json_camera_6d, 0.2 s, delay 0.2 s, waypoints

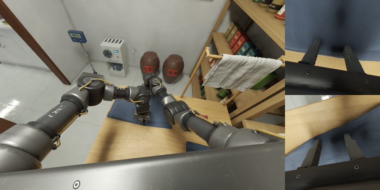R 48 6 887, 0 58 81, 97 18 -13, 51. L -2 185 758, 0 58 81, 97 19 -14, 50. Base. Head -6 54. Camera 1540, 0 -58 -81
{"right": {"position": [0.048, 0.006, 0.887], "rotation": [0.229, -0.791, 0.567, 0.974, 0.185, -0.135], "gripper": 0.051}, "left": {"position": [-0.002, 0.185, 0.758], "rotation": [0.238, -0.790, 0.566, 0.971, 0.193, -0.140], "gripper": 0.050}, "base": [0.000, 0.000, 0.000], "head": [-0.098, 0.949]}

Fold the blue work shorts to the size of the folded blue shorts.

{"right": {"position": [0.049, 0.009, 0.890], "rotation": [0.215, -0.792, 0.571, 0.977, 0.172, -0.129], "gripper": 0.050}, "left": {"position": [-0.002, 0.187, 0.761], "rotation": [0.229, -0.789, 0.570, 0.973, 0.185, -0.135], "gripper": 0.044}, "base": [0.000, 0.000, 0.000], "head": [-0.098, 0.943]}
